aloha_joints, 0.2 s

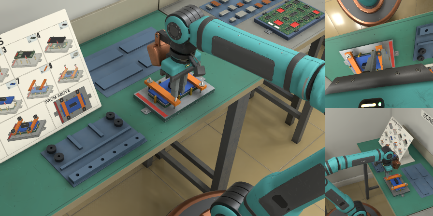R joints -12 -31 127 0 84 4, 337 57 84, 0 0 -100, -14 99 0, 16. Camera -451 742 984, 57 -46 -68, -58 -81 6
[-0.206, -0.545, 2.216, -0.002, 1.466, 0.062, 0.15]

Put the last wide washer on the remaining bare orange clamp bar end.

[-0.208, -0.537, 2.233, -0.002, 1.441, 0.064, 0.11]
